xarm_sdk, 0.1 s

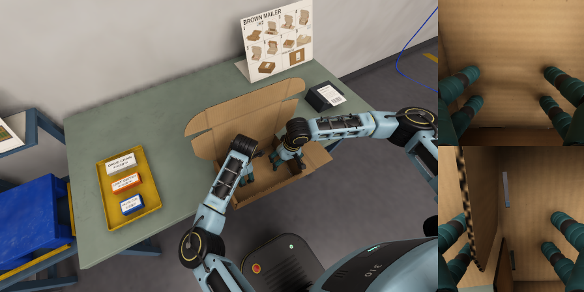R 458 -124 823, -1 -5 -100, 11 99 -5, 78, tips 19 -45 130, 19 48 130, -19 42 130, -19 -46 130. L 493 63 817, 0 0 -100, -100 3 0, 65, tips 18 41 131, 19 -40 131, -19 -40 131, -19 41 131. Base. Camera 256 255 1561, 46 -21 -87, -45 -89 -3
right.set_servo_cartesian([458.3, -123.6, 823.1, -176.9, -0.1, 173.6])
right.set_gripper_position(591)
right.move_thumb(18.7, -45.4, 130.0)
right.move_index(18.6, 48.5, 130.5)
right.move_middle(-18.6, 42.2, 130.1)
right.move_ring(-18.6, -45.8, 130.4)
left.set_servo_cartesian([493.3, 63.3, 816.8, 179.9, 0.1, -91.9])
left.set_gripper_position(493)
left.move_thumb(18.2, 41.3, 130.9)
left.move_index(18.6, -39.7, 130.7)
left.move_middle(-18.6, -39.6, 130.8)
left.move_ring(-18.6, 41.0, 131.0)
base.move(0.0, 0.0, 0.0)

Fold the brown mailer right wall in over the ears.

right.set_servo_cartesian([461.2, -126.9, 869.4, -179.3, -1.1, 176.2])
right.set_gripper_position(732)
right.move_thumb(18.7, -44.3, 131.0)
right.move_index(18.6, 59.5, 129.5)
right.move_middle(-18.6, 50.2, 130.1)
right.move_ring(-18.6, -46.8, 131.4)
left.set_servo_cartesian([493.8, 63.3, 807.0, 179.7, -0.1, -92.1])
left.move_thumb(17.8, 40.5, 131.0)
left.move_index(18.6, -40.5, 131.1)
left.move_middle(-18.6, -40.5, 131.3)
left.move_ring(-18.6, 41.0, 131.1)
base.move(0.1, 0.0, 0.0)
